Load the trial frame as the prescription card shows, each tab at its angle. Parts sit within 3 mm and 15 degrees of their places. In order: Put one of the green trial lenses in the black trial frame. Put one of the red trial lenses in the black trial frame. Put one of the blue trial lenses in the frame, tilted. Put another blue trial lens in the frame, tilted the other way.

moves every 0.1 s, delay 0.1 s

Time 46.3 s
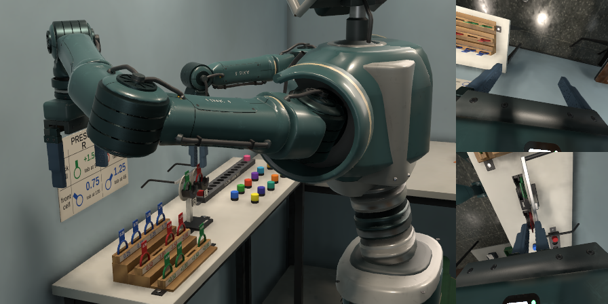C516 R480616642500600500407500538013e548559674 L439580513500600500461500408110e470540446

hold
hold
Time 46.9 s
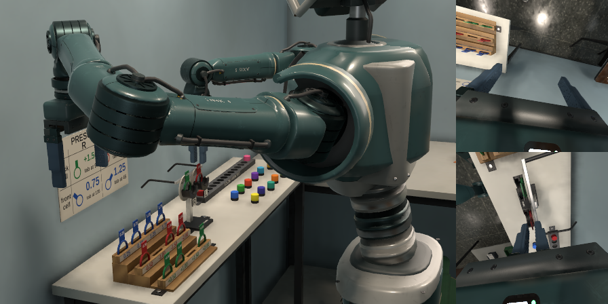C516 R480611642500600500408500538013e546558673 L440580513500600500461500408110e470540446

R481491461e467494487
R479498456e463498483
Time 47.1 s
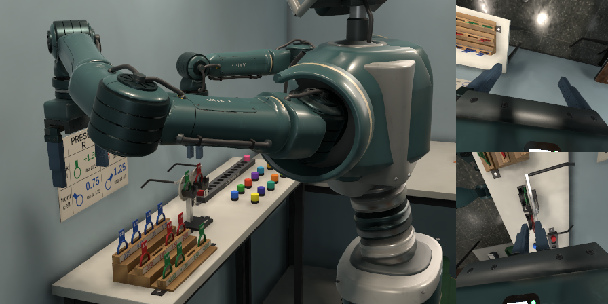C516 R475608632500600500407500538013e540556670 L440580513500600500461500408110e470541446

R478502454e461500479
R478503454e461501476
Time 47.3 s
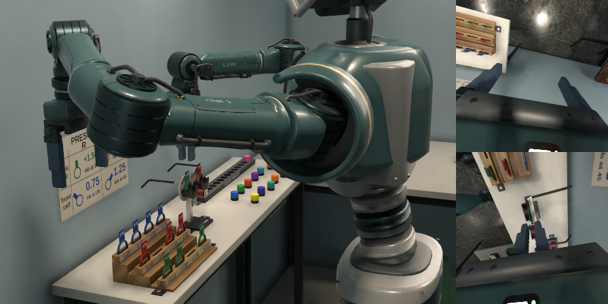C516 R470609622500600501408500538013e531556666 L439580513500600500461500408110e470540446

R478504454e464502474
R478505453e465501472
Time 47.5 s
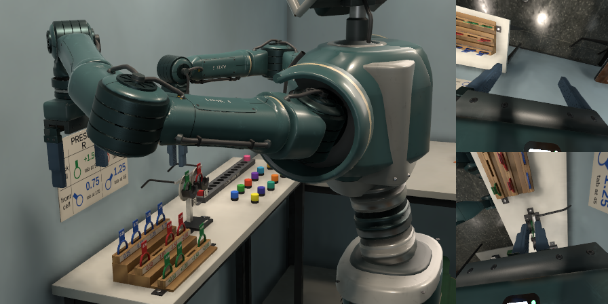C516 R466609613500600501408500538013e523556660 L440580513500600500461500408110e470541446

R478507454499500500500
R478507454
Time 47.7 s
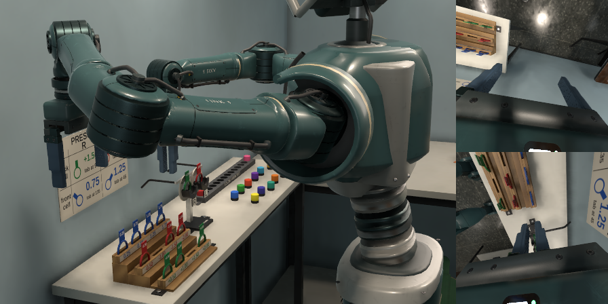C516 R461611603500600500408500538013e516557654 L440580513500600500461500408110e470541446

R478508454
R478508454
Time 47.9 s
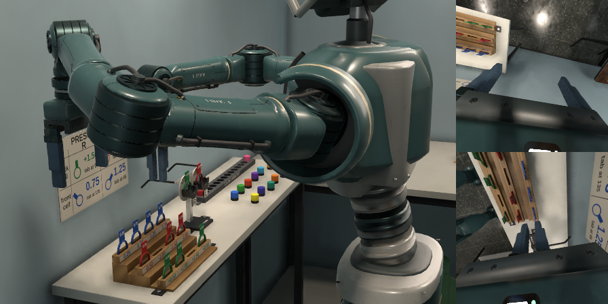C516 R458612595500600500408500538013e510557646 L439580513500600500461500408110e470541446

R480511458
R483514464
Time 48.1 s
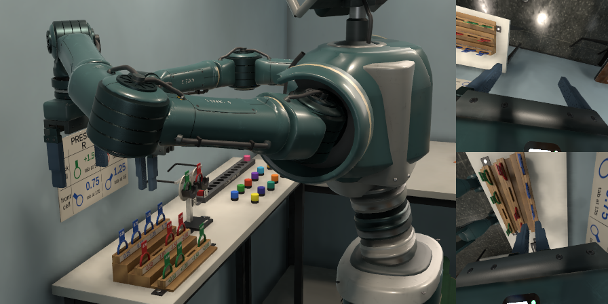C516 R452614584500600500408500538013e504559637 L439580513500600500461500408110e470541446

R489517478
R495517492
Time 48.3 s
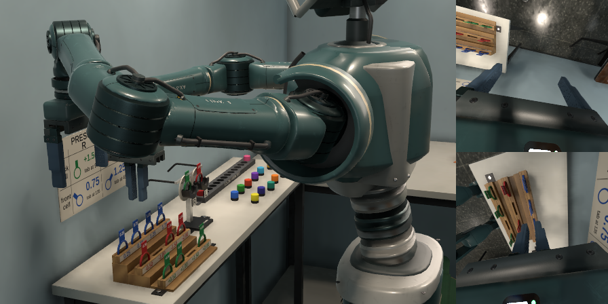C516 R449618578500600500408500538013e502560632 L439580513500600500461500408110e470541446

R499511500
hold
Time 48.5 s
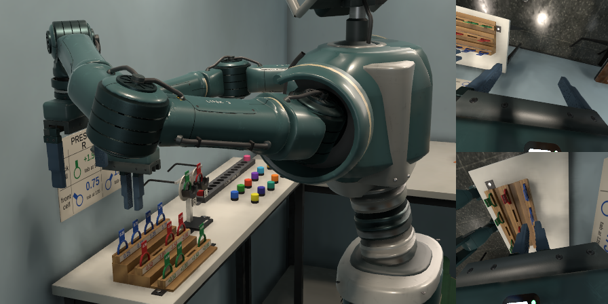C516 R449621578500600500408500538013e502562631 L439580513500600500461500408110e470541446

R500500500
hold
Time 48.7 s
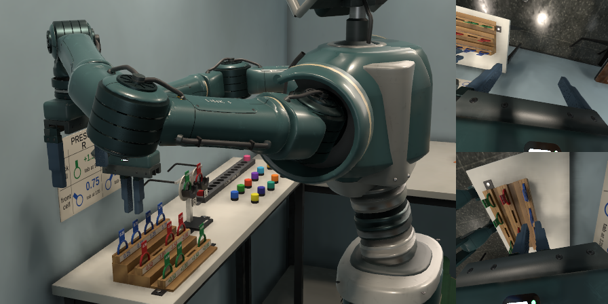C516 R449621578500600500408500538013e502562632 L440580513500600500461500408110e470541446

R500501500
R500506500
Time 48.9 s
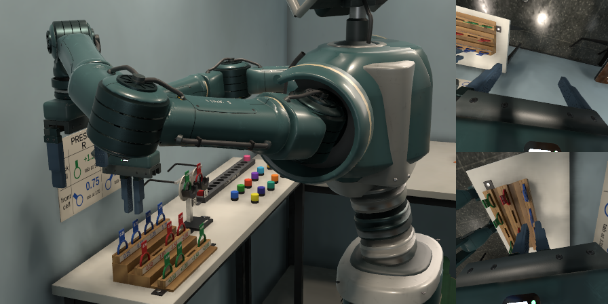C516 R449621578500600500408500538013e502562632 L439580513500600500461500408110e470541446

R501512500
R501515500
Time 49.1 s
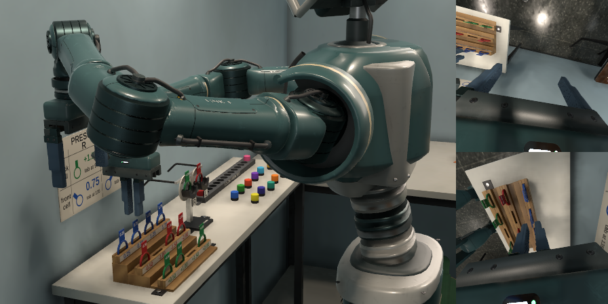C516 R449624578500600500407500538013e502563632 L439580513500600500461500408110e470541446

R500514500
R500508500
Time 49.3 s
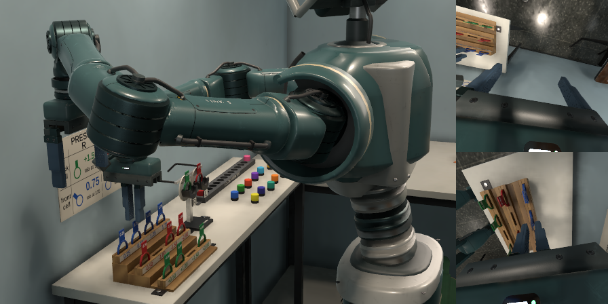C516 R449627578500600500407500538013e502565631 L439580513500600500461500408110e470541446

hold
R500500500
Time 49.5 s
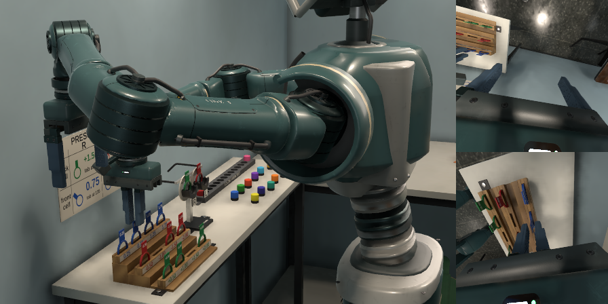C516 R449627578500600500407500538013e502565631 L439580513500600500461500408110e470541446

R500500500500500500487
hold
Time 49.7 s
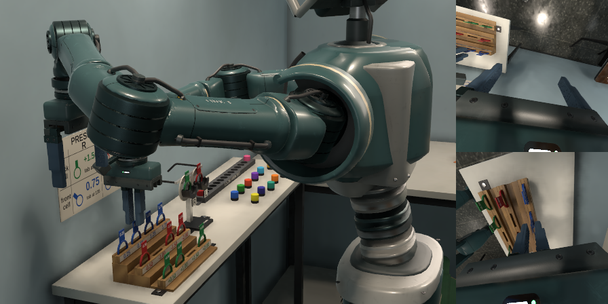C516 R449627578500600500407500538008e502565631 L440580513500600500461500408110e470541446

hold
R500500500
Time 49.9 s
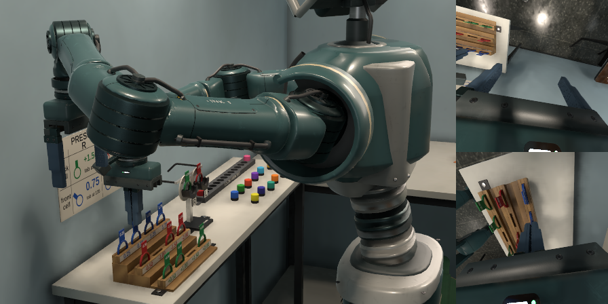C516 R449627578500600500407500538001e502565631 L439580513500600500461500408110e470541446

hold
hold
R500490500
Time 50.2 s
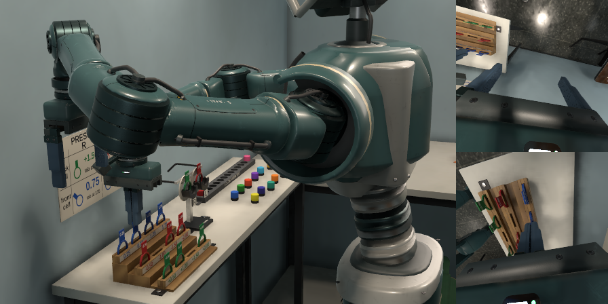C516 R449627578500600500407500538001e502565631 L439580513500600500461500408110e470541446

R500479500
R500467500
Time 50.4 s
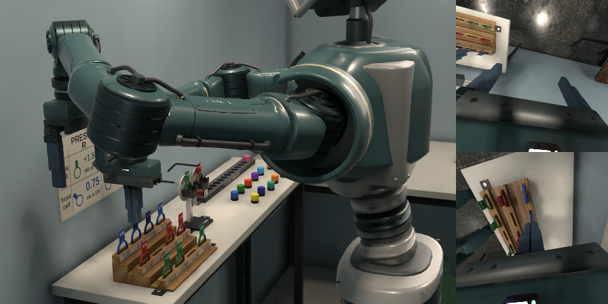C516 R449622578500600500407500538001e502563632 L439580513500600500461500408110e470541446

R501460501
R503453505502500499500
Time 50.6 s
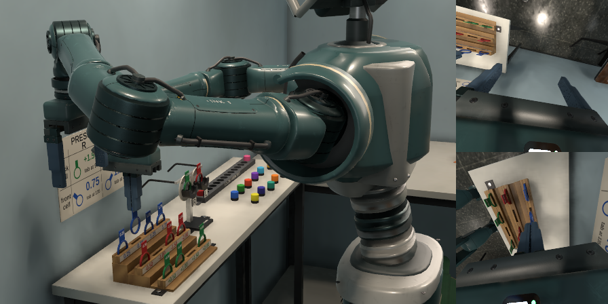C516 R450612578500600500407500538001e502559632 L439580513500600500461500408110e470541446

R506451511506500498500
R512463522511500495500
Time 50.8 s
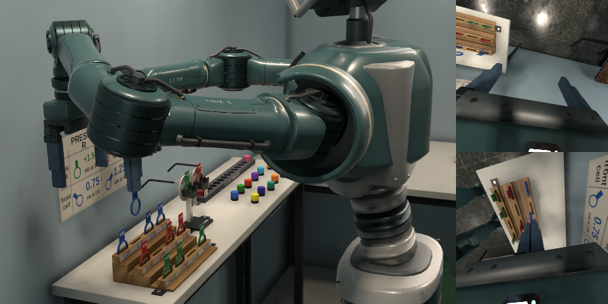C516 R451602581502600506407499538001e502553632 L439580513500600500461500408110e470541446

R518478531515500493500e504474503
R521492536518500492500e506472504
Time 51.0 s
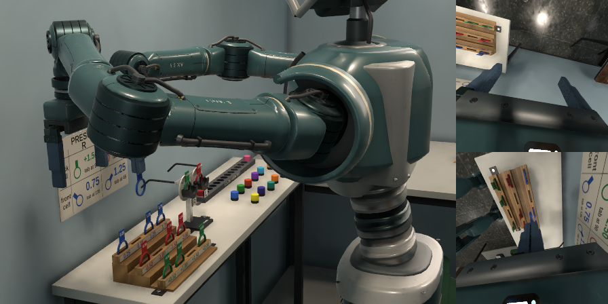C516 R454599586506599514407500538001e503548633 L440580513500600500461500408110e470541446

R522499537519500492500e506469501
R522502536518500492500e507470500
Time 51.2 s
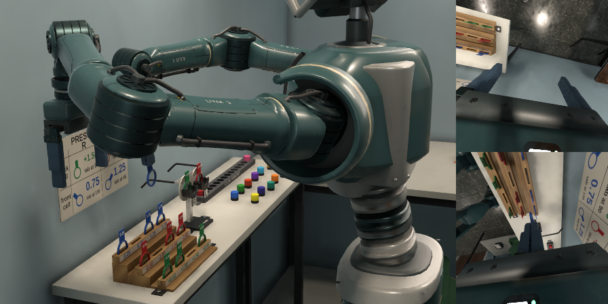C516 R459599594511595528407500538001e504541634 L439580513500600500461500408110e470541446

R521503537518500492500e506473497
R521503537518500492500e506474495
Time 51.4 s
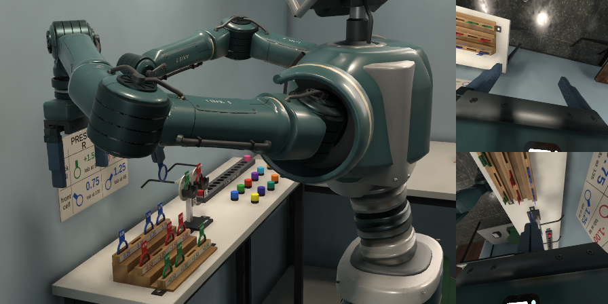C516 R464599604518589543408500538001e506535633 L440580513500600500461500408110e470541446

R521503536518500493500e505478494
R521504536518500493500e503487496
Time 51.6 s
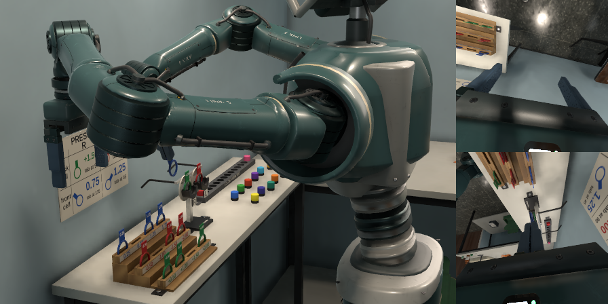C516 R469600612522581554407500538001e507530632 L440580513500600500461500408110e470541446

R519506534517500493500
R513511524511500495500
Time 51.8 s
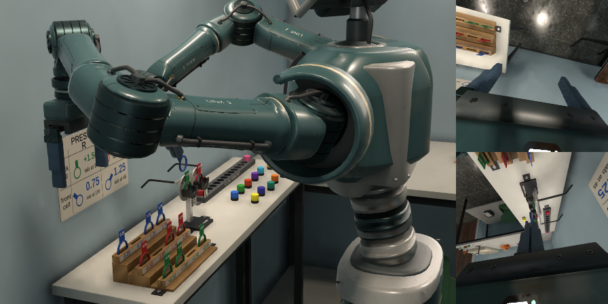C516 R473601619526573563407500538001e507529632 L440580513500600500461500408110e470541446

R507515512506500497500
R503511504
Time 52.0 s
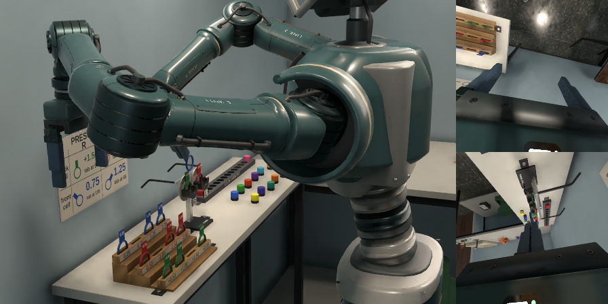C516 R474605621527571565407500538001e507531632 L440580513500600500461500408110e470541446

hold
hold
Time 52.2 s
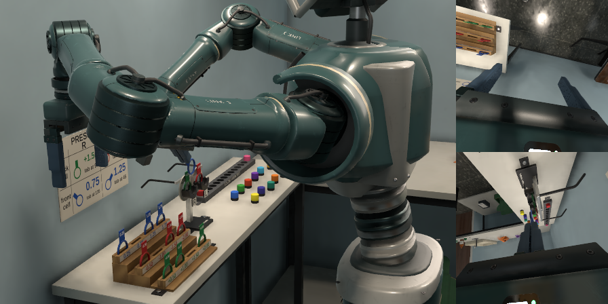C516 R474605621527571566407500538001e506532632 L440580513500600500461500408110e470541446

hold
R499509500
R499518499
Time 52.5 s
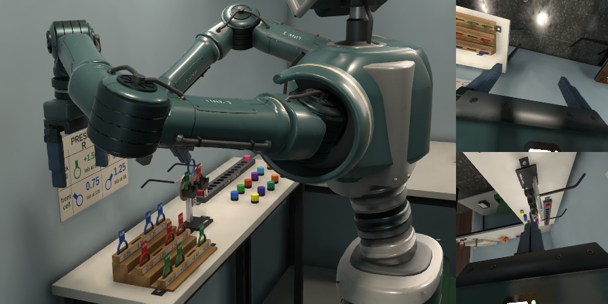C516 R474606621527571565407500538001e506532632 L440580513500600500461500408110e470541446

R499521499
R499520499
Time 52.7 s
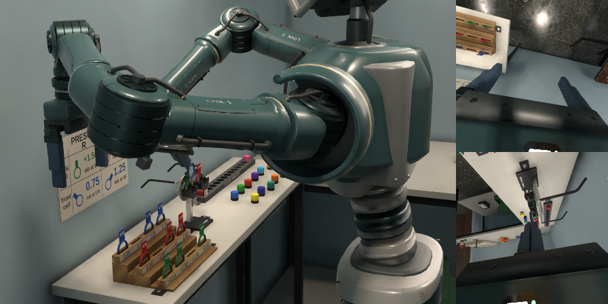C516 R474611621527571566407500538001e505535632 L439580513500600500461500408110e470541446

R499517499
R499514500
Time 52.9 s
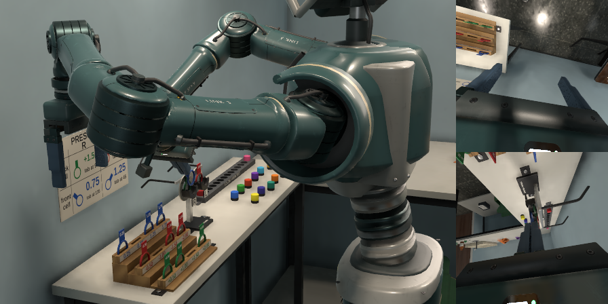C516 R474614621527571565407500538001e504538631 L439580513500600500461500408110e470541446

R500512500
R500510500
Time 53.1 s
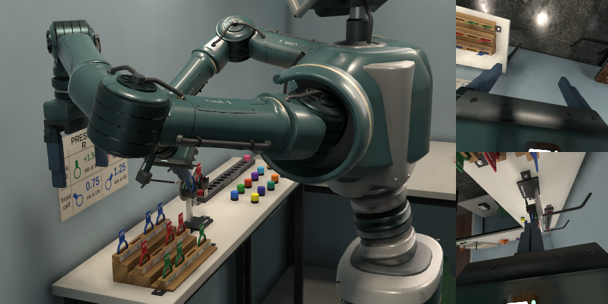C516 R473617621527571566407500538001e503539631 L439580513500600500461500408110e470541446

R500507500
hold
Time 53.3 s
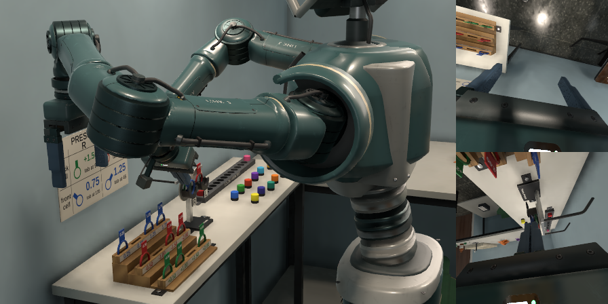C516 R473619621527570566407500538001e503540631 L440580513500600500461500408110e470541446

hold
R500501500499500500512
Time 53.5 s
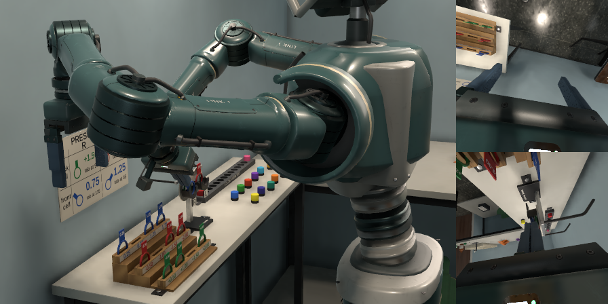C516 R473619621527570566407500538001e503540631 L440580513500600500461500408110e470541446

hold
hold
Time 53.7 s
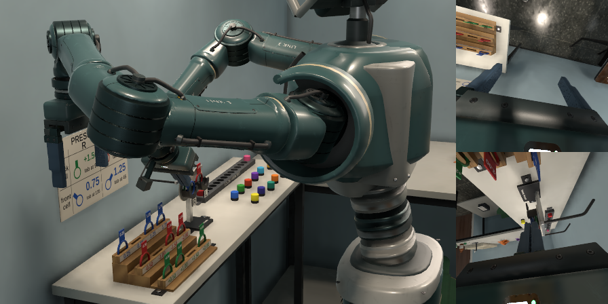C516 R473619621527571566407500538010e503540631 L439580513500600500461500408110e470541446

hold
hold
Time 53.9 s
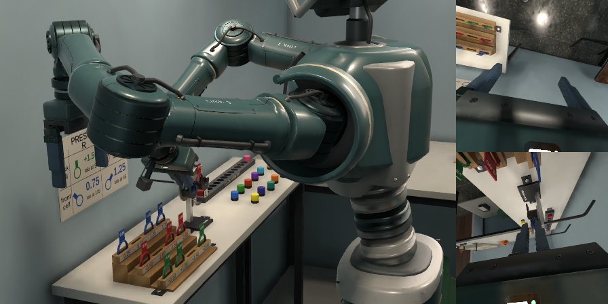C516 R473619621527571565407500538013e503540631 L440580513500600500461500408110e470541446

hold
R497493494
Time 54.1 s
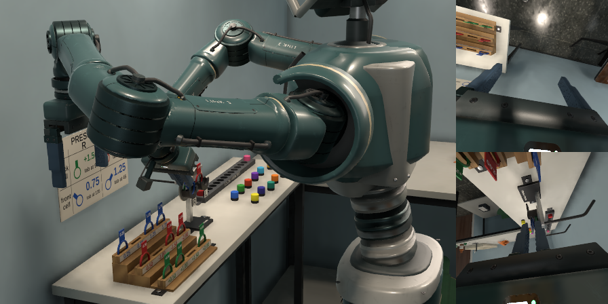C516 R473619621527571565407500538013e503540631 L439580513500600500461500408110e470541446

R494486486
R490484479496500502500
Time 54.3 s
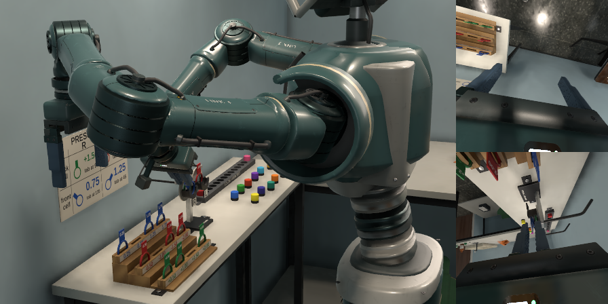C516 R472615617527571565407500538013e502539629 L439580513500600500461500408110e470541446

R487486474491500504500
R486492476486500506500
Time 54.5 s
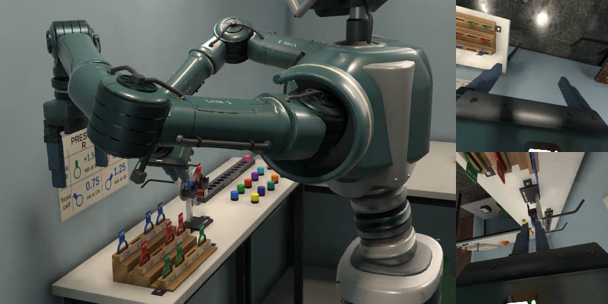C516 R470613613525575561407500538013e502538628 L439580513500600500461500408110e470541446

R486498479484500507500
R487502482483500507500
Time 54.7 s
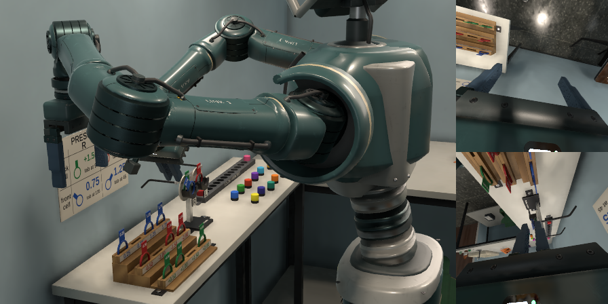C516 R466612607520585549407500538013e503537630 L440580513500600500461500408110e470541446

R487503481483500507500
R487503481483500507500
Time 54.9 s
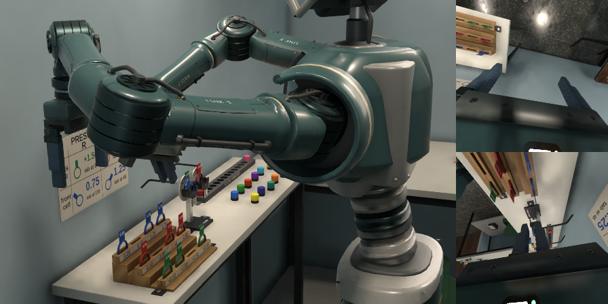C516 R463613603515591538407500538013e504538632 L439580513500600500461500408110e470541446

R487503481483500507500
R487503481482500507500e505504512
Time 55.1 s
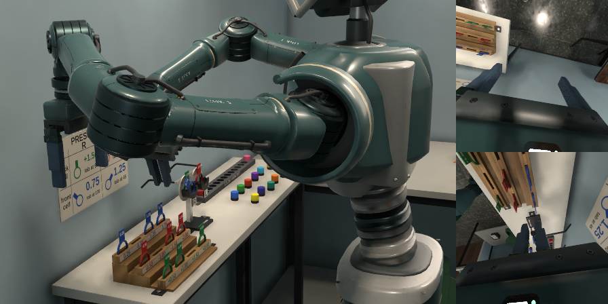C516 R461614600512595529407500538013e505539635 L440580513500600500461500408110e470541446

R487503481482500507500
R486505481483500507500
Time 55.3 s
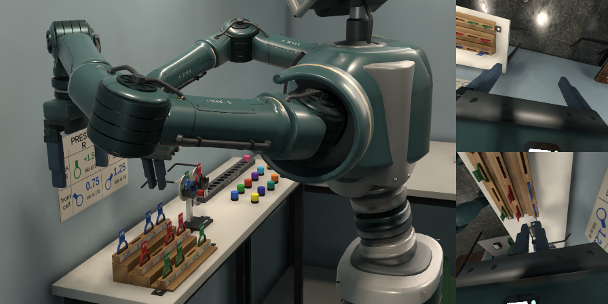C516 R458614596507598516407500538013e506540638 L439580513500600500461500408110e470541446

R487509483484500507500
R491515488489500505500
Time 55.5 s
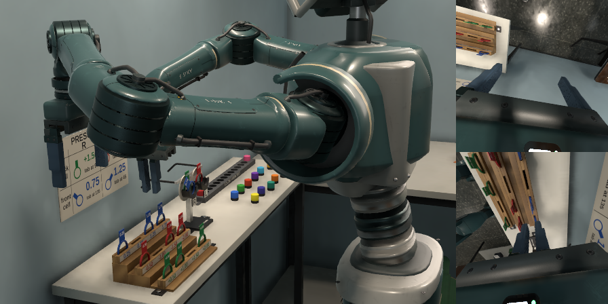C516 R455616592502600505407500538013e507543640 L439580513500600500461500408110e470541446

R496517495
R499512498
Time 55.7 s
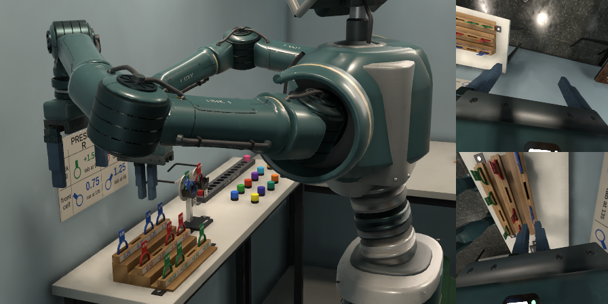C516 R454621591500600501407500538013e507546641 L439580513500600500461500408110e470541446

hold
hold
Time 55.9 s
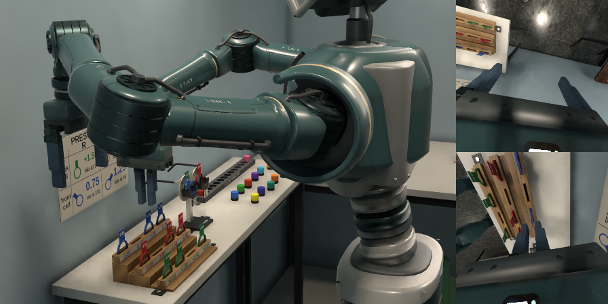C516 R454621590500600501407500538013e507546640 L439580513500600500461500408110e470541446

hold
R500506501499500500500
R500512501
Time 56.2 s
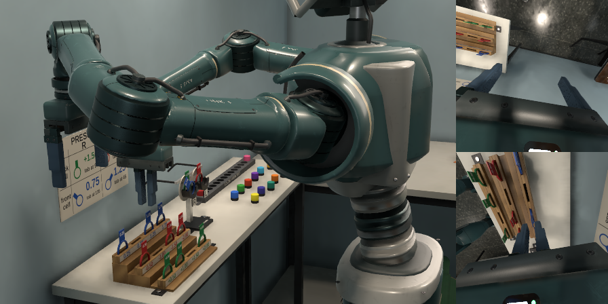C516 R454622591500600500407500538013e507547641 L440580513500600500461500408110e470541446

R500515502500500500500
R500513501
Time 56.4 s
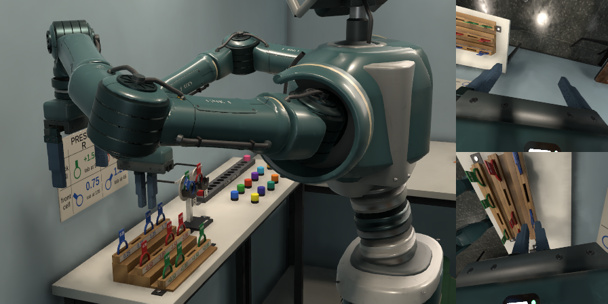C516 R454625591500600500407500538013e507549641 L439580513500600500461500408110e470541446

R500508500
hold
